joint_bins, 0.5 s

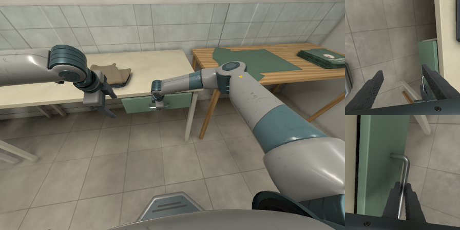R joints 88 11 -110 80 67 -62 -11, 744 -1 713, 40 2 -92, -92 -1 -40, 12. L joints 107 48 -98 129 80 -83 -8, 560 212 931, 38 0 -93, 93 0 38, 90. Torso joints 583. Base. Head -8 48. Camera 133 -9 1306, 66 -9 -75, -14 -99 0

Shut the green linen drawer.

127 127 129 122 130 129 122 0 128 128 128 128 128 128 128 180 128 128 128 128 128 128
